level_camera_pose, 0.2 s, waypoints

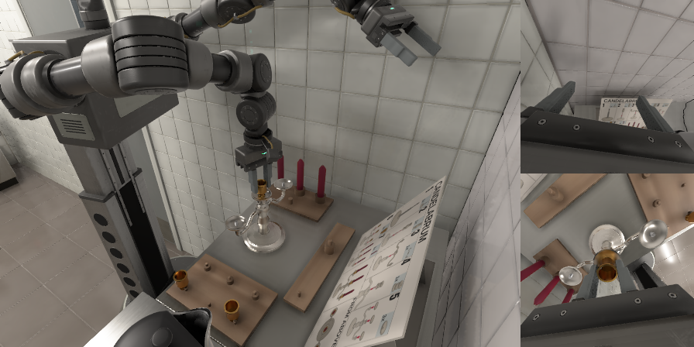R -22 447 632, 0 100 0, -81 -1 -58, 31. L 317 137 627, 58 53 -62, -72 -2 -70, 110. Camera 1507, -3 54 84, 100 5 0
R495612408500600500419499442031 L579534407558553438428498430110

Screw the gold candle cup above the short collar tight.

R494612408500600500406500465000 L579534406558553438428498430110
